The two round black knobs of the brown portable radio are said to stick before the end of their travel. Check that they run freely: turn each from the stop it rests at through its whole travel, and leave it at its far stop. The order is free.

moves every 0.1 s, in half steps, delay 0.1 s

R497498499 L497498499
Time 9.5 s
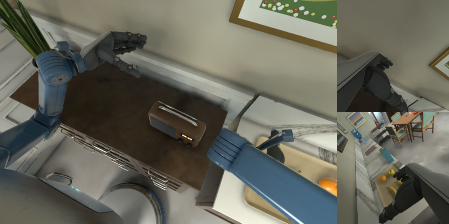C562 R593639281569553550537534413136t521485675i530648677m506649678r482650673l460647646e587551195 L475621372595531494493504400136t521515675i530352677m506351678r482350673l460353646e352698334

Li499500500m500502500
Li497500500m500527498r500515502l500503502
Li494500500m500562479r501559491l502531509
Li493500499m502575446r502583458l509576494
Lm503552440r503567425l510584454
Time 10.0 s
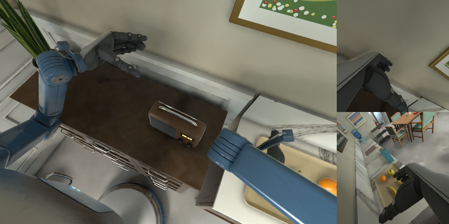C562 R593639281569553550537534413136t521485675i530648677m506649678r482650673l460647646e587551195 L475621372595531494492504400117t521516675i525352677m505403664r483396669l462377654e352698334

Lm502520460r501527439l505548435
Lr501505473l502512451
Lm501501491r501500497l500500484
Lr501500497l501500497
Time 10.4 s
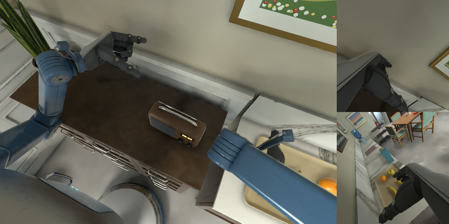C562 R593639281569553550537534413136t521485675i530648677m506649678r482650673l460647646e587551195 L475621372595531494493504400097t521516675i522357678m508438611r485443599l469445589e352698334

R497492499 L496494500r501500497l501500497
R497482497e500484506 L495484498m500500499r500500497l501500497e499488498
R495468498e501470508 L495470498r500500497l500500498e499472498
R495456498e500456511 L497456497l500499499e500458500
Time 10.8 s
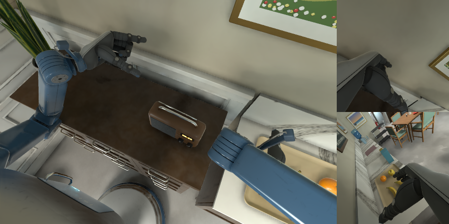C562 R594637281569553550537534413136t521485675i530648677m506649678r482650673l460647646e587548195 L475619372595531494493504400097t521516675i522357678m509438606r486443596l470446586e352695334

R496446500e498452505 L497446499l500499499e505452507
R497442499e496450501 L497442499e507448508
R497446499e500452504 L496448500e504452505
R497454499e501454508 L496454500e500456500
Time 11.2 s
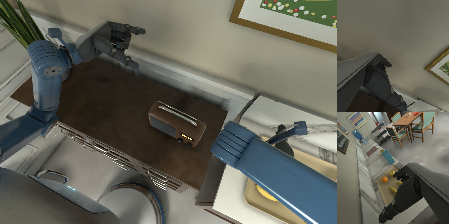C562 R593627281569553550537534413136t521484675i530648677m506649678r482650673l460647646e586539194 L475608372595531494493505400097t521516675i522357678m509438606r486443594l470445585e353685335

R497454499e500454511 L497456499e499458498
R497452499e498452507 L497452499e500454500
R497452497e500452506 L497454497e500456500
R497452497e500454506 L495452498e500456500
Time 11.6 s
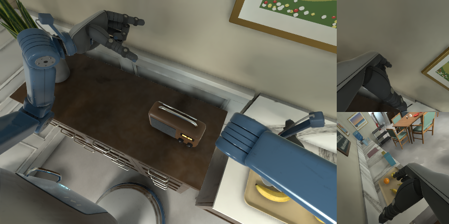C562 R593618281569553550537534413136t521484675i530648677m506649678r482650673l460647646e586529194 L475599372595531494493504400097t521516675i522357678m509438606r486443594l470445585e353676336

R497452497e501454508 L495454498e501458497
R496450500e499452509 L496452500e502456499
R496454500e500454511 L497456499e499458498
R496460500e502458512 L497462499e496460495
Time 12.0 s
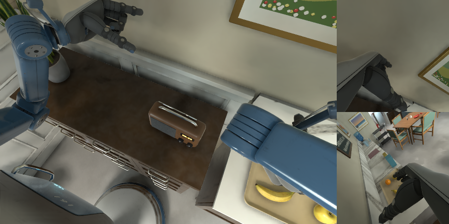C562 R593608281569553550537534413136t521484675i530648677m506649678r482650673l460647646e586520194 L475590372595531494493504400097t521516675i522357678m509438606r486443594l470445585e353667335

R497472499e504464516 L497474499e493470488
L495486498
hold
hold
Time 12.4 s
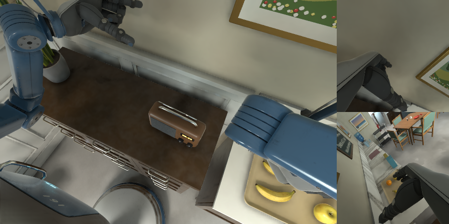C562 R593604281569553550537534413136t521484675i530648677m506649678r482650673l460647646e587516195 L475586372595531494492504400097t521516675i522357678m509438606r486443594l470445585e352663334

hold
L497496499
hold
L505504496505502502500t500497501i500502500
L518514491513506506500t500493501i500505500
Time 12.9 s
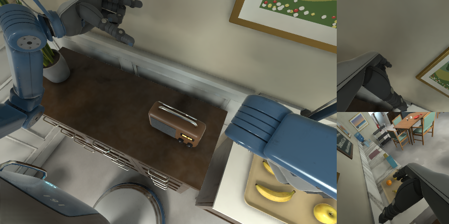C562 R593604281569553550537534413136t521484675i530648677m506649678r482650673l460647646e587516195 L475586372595531494492505400097t521516675i522357678m509438606r486443594l470445585e352663334

L536532482522510513500t500491501i500507499
L552548474530516518500t500490500i500505498
L561562462536518521500t500490500
L560570449539520524500t500490500i500505499
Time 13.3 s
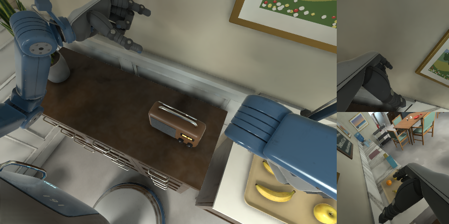C562 R593604281569553550537534413136t521484675i530648677m506649678r482650673l460647646e587516195 L483594368591542492483520404079t522504676i522369678m509438606r486443594l470445585e351662334

L556576438541520523500t499490500i499507500
L551576431542522525500t500490500i500509500
L546580429542522525500t500489500i500510500
L543580426541520523500t500489500i500511500e494496502
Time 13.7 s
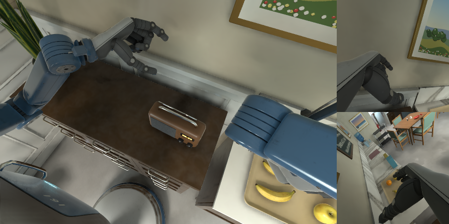C562 R594604281569553550537534413136t521484675i530648677m506649678r482650673l460647646e587516195 L494609358582557494467539414063t521492677i521376678m509438606r486443594l470445585e350663333

L539582423541520523500t500489500i500506500e499498503
L534582421542522525500t500497500i500505500e505498502
L530582420542524525500t500498500i500504500e508498503
L526582417542524527500t500501500i500501500e511498507
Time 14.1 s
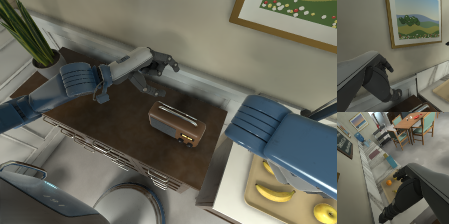C562 R593604281569553550537534413136t521484675i530648677m506649678r482650673l460647646e587516195 L502628342569572504445555437046t521480677i522387678m509438606r486443594l470445585e350663333

L522582417542524527500t500491499i500508499m500500498r500500498l500500498e516496509
L515580415542524527500t500499500i500501500m500500499r500500499l501500500e520496507
L509578417543524529500t500497500i500503500e521494509
L504574421543524529500t500502501i500497501m500500501r500500501l500500501e524494512
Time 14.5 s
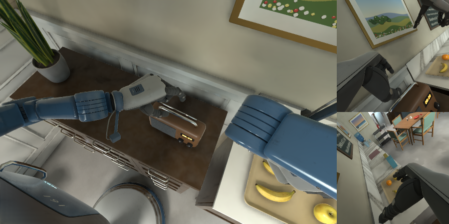C562 R594604281569553550537534413136t521484675i530648677m506649678r482650673l460647646e587516195 L506646326556581518426558465040t521477676i522392678m509438605r486443593l470445584e354663334

L500570425543524529500e527492515
L495568429542524527500e528492517
L497564435542524527500e536490516
L504568443543522529500e547490516
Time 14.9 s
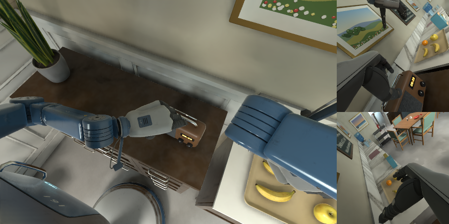C562 R593604281569553550537534413136t521484675i530648677m506649678r482650673l460647646e587516195 L506661312544582536413549496042t521478677i522390678m509438605r486443594l469445585e359663336

L513570450543522529500
L518572457543524529500
L519570461543524529500
L519568461543524529500
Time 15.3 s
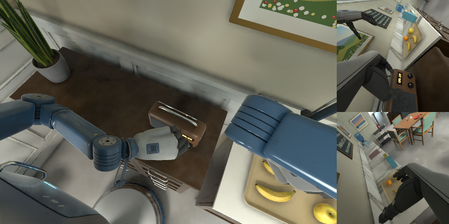C562 R594604281569553550537534413136t521484675i530648677m506649678r482650673l460647646e587516196 L509675304535575556406527522042t521478677i522390678m509438605r486443594l469445585e371662338

L519564461543522529500e576488510
L520562462543522529500e578486509
L520558467540522527500e577486505
L520552469538522526500e573488500
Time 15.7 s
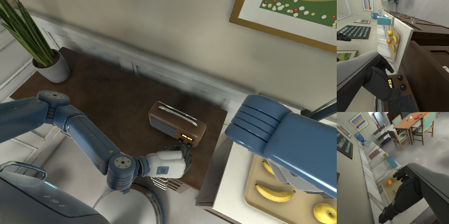C562 R593604281569553550537534413136t521484675i530648677m506649678r482650673l460647646e587515196 L513688298531561573409498541042t521478677i522390678m509438605r486443594l469445585e387660338

L518542474532518522500e563488497
L513530478525514516500e552488495
L506518487515510511500
L499508492
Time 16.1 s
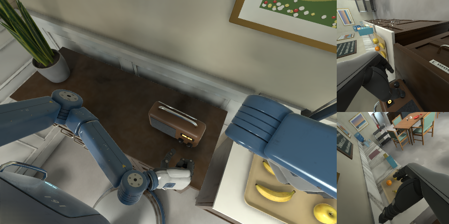C562 R594604281569553550537534413136t521484675i530648677m506649678r482650673l460647646e587515196 L517695293533548582416476548042t521478677i522390678m509438605r486443594l469445585e397658337

hold
hold
hold
hold
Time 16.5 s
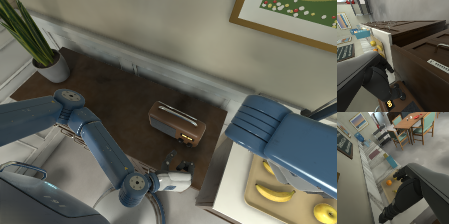C562 R593604281569553550537534413136t521484675i530648677m506649678r482650673l460647646e587515196 L517696293533548581417474549042t521478677i522390678m509438605r486443594l469445585e397658337

hold
L497496499
hold
hold
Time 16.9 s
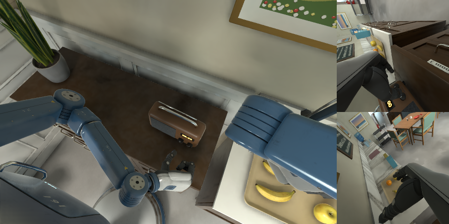C562 R594604281569553550537534413136t521484675i530648677m506649678r482650673l460647646e587515196 L517696293533548581417474549042t521478677i522390678m509438605r486443594l469445585e397658337

hold
L514496531492498484500t500494500i500504500
L527496560483496466500t500492500i500506500
L518496559473498446500i500506500e392516509
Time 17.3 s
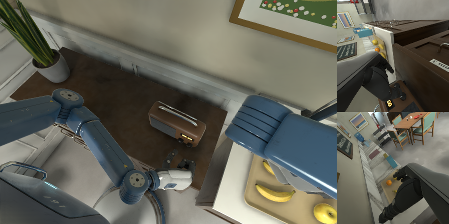C562 R594604280569553550537534413136t521484675i530648677m506649678r482650673l460647646e587515196 L521696298536549579414485549036t521473677i522393678m509438605r486443594l469445585e391658339

L500498528467500436500t500499499i500502499e371536482
L486500508467502436500t500491498i500509498m500500498r500500498l501500499e370550457
L485500501471502440500t500499500i500502500m499500500r499500500l501500500e385552439
L489502500475502445500t500496500i500504500r500500499e405552429
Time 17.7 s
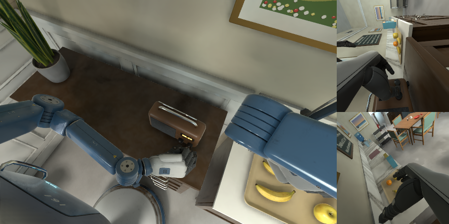C562 R593604281569553550537534413136t521484675i530648677m506649678r482650673l460647646e587516195 L521695302556547568417532546025t521466676i522400677m509438604r486443593l470445584e368667332

L491504499479502450500t501486497i501514497m500500497r500499497l500499497e426546428
L492506501485502461500t500499500i500501500m500500501r500500501l501500500e450534442
L494504500t499506501i499495501l500500501
L497500499499500492500r500500502
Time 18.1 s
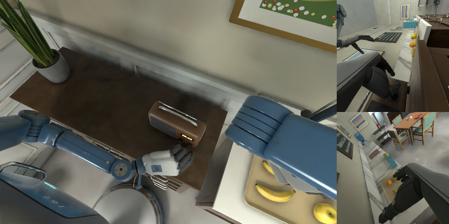C562 R594604280569553550537534413136t521484675i530648677m506649678r482650673l460647646e587516195 L521696301568539562429557541022t521464676i522402677m509438605r486443593l470444584e357673321

hold
hold
L504502509500498500500t501497500i500501500
L509508518500496500500t501494500i500504500
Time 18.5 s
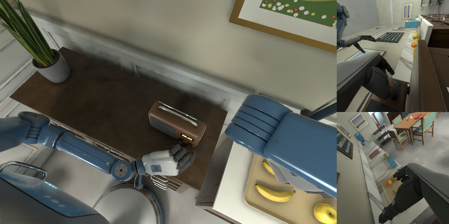C562 R593604281569553550537534413136t521484675i530648677m506649678r482650673l460647646e587516196 L522696302567539563429557541027t521468677i522399678m509438606r486443594l470444585e357674321

L513508523
L509506518t500495500i499504500
L506500515t500496500i500504500
L501500508t500496500i500505500
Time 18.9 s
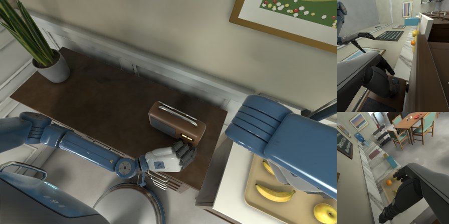C562 R594604281569553550537534413136t521484675i530648677m506649678r482650673l460647646e587516195 L524698306566539564428557540018t522461677i522404678m509439605r486443594l470444585e359674321

L500498504t500496500i500505500
Lt500496500i500505500
Lt500496500i500505500
Lt500496500i500505500
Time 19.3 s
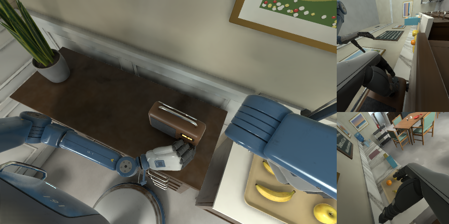C562 R593604281569553550537534413136t521484675i530648677m506649678r482650673l460647646e587516195 L524698307566539564428557540011t522456677i522409678m509439605r486443594l470444585e359673321

Lt500501500i500505500
Lt500499500i500501500
Lt500490497i501509497m500500498r500500498l501500498
L497498499501498502500t501480494i502518494m500501495r500500496l501500496
L499496498506498511500t502474491i503524491r500500496
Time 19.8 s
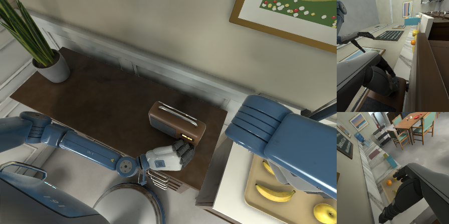C562 R594604281569553550537534413136t521484675i530648677m506649678r482650673l460647646e587516195 L524698307566539564428557539007t522454676i522413678m509438603r486443592l470444582e359674321

L501494497513500523500m500500495r500500496l501499496e527482532
L503494497518500536500m500500495r500500496l501499496
L502494495521500545500i504523492r500499496e569454568
L504494494524500553500m500500496r500499496l500499497
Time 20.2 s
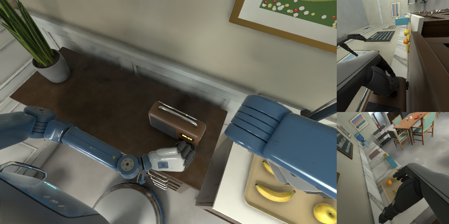C562 R593604281569553550537534413136t521484675i530648677m506649678r482650673l460647646e587516195 L525698307558543569419540544007t522454676i522413678m509438598r486443587l470443578e363671326

L504496494528500556500m500500496r500499496l500499497
L503498492526500558500m500500496r499499496l500499497e616444552
L503498492527500560500m500500496r499499497l500499497
L503498492527500560500
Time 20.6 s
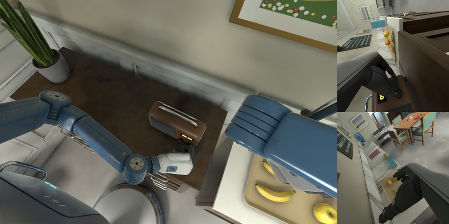C562 R594604281569553550537534413136t521484675i530648677m506649678r482650673l460647646e587516196 L525697307541548578412498548006t521454676i522413678m509438593r486442582l470442574e382661338

L503500492526500558500t503476492m500499497r500498498l500499498
L503500492526498558500e624458494
L503502492526498558500m500498498r500498499
L504504494526498558500e612476464
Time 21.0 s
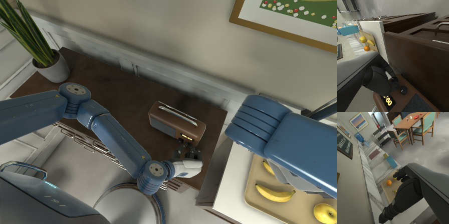C562 R594604281569553550537534413136t521484675i530648677m506649678r482650673l460647646e587515196 L526697307521542588424450542007t521454676i522413678m509437589r486440580l469441572e412650340

L504504494526496557500e587512437
L502504495528496556500e569542412
L502506495528498556500e555554398
L500506496524498551500e547544405
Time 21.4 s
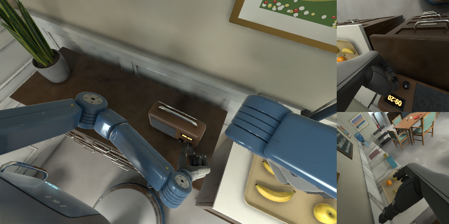C562 R594604280569553550537534413136t521484675i530648677m506649678r482650673l460647646e586515196 L526698307506529596451417528008t521454676i522413678m509436589r486440580l469441572e426655325

L499504496519498540500e537530424
L497504497511498524500
L495502498505498509500
L495500498
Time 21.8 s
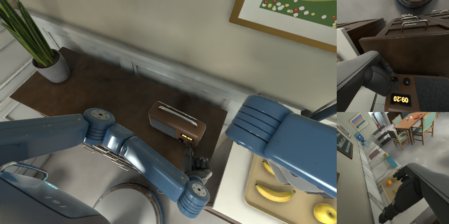C562 R594604281569553550537534413136t521484675i530648677m506649678r482650673l460647646e586515196 L526698306500520598468407519008t522454676i522413678m509436589r486440580l469441572e431658316

hold
hold
L497500497t501484495i502516495e496512484
L496500495t500496499i500504499e493520477
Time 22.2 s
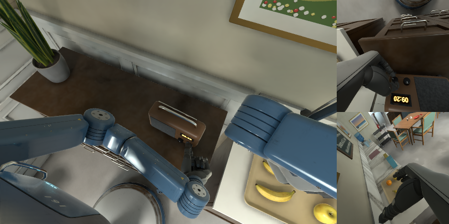C562 R593604281569553550537534413136t521484675i530648677m506649678r482650673l460647646e586515196 L526698306500520598468407519008t522454676i522413678m509436589r486440580l469441572e431659315

L495500491t500501500i500499500e493520475
L491498486e493518477
L488494479i500499500e495520474
L484494476499500496500t501500500i500499500e489524472
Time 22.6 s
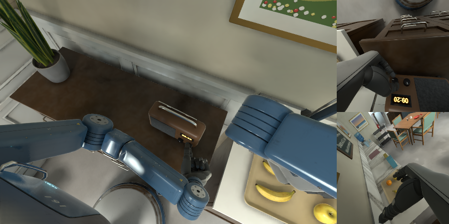C562 R594604281569553550537534413136t521484675i530648677m506649678r482650673l460647646e587515196 L525698304500521598468407520010t521456676i522412678m509436589r486440580l469441572e429663310

L486490480491500482500t500504500i499496500m500500503r500502503l500501502e466534479
L486488486482500464500t500508500i500492500m500502510r500503509l501503508e438536496
L488488496474498443500t500510500i500490500m500501507r500501507l501502505e408540518
L488488502467498429500t500509500i500492500m500503507r500501504l501503505
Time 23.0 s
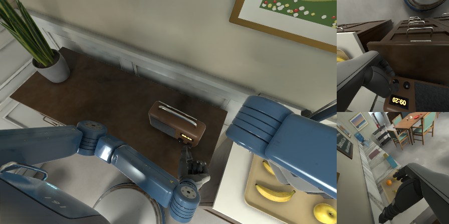C562 R594604280569553550537534413136t521484675i530648677m506649678r482650673l460647646e586515196 L523697300505532595449420530021t522463676i522404678m509438597r486442587l469443578e417670309

L488492507462500422500t500505500m500502506r500500503l501502504
L488492507463502420500
L487494505464502422500m500500503r500500503l501500503
L487494505464502422500m500499503r500500503
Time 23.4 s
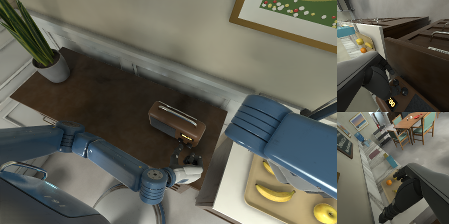C562 R593604281569553550537534413136t521484675i530648677m506649678r482650673l460647646e587515195 L522696301526548584417467545027t521468676i522399678m509440602r486442590l470445582e388678312

L487496505465500424500r500500503l500500502e347522479
L487500505467500425500r500501502l500499502e356522454
L489500504473502433500m500499501e380524432
L488504502477502445500e406526416
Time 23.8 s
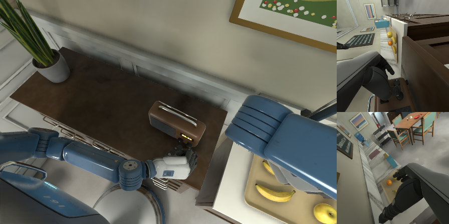C562 R593604281569553550537534413136t521484675i530648677m506649678r482650673l460647646e587516195 L522696301549549572413522545028t521468676i522399678m509439605r486443593l470445585e361683304

L491502504482502451500e432524410
L493504503484502457500e449520410
L494504500488502468500e469516424
L496502500492500479500e484514435
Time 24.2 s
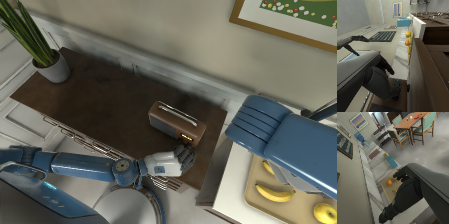C562 R593604281569553550537534413136t521484675i530648677m506649678r482650673l460647646e587516195 L522696302562542566423549541028t521468676i522399678m509438605r486443594l470444585e351686291

L496498500495500482500e493514430
L496500501494500485500
L494500500494498485500e500514415
L496500500494498485500
